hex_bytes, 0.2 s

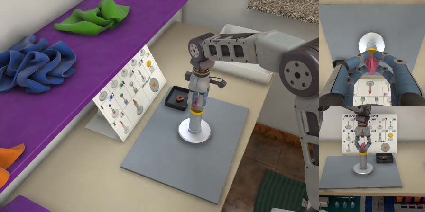R 139 801 814, 0 100 -1, -39 -1 -92, 7, tips 19 -11 145, 18 11 145, -18 11 145, -18 -12 145. Base. Camera 1821, 0 71 71, 100 1 0

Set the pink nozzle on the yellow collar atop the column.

8037F58007F77FBBDEFFF800800800800800800800800800800800800800800800
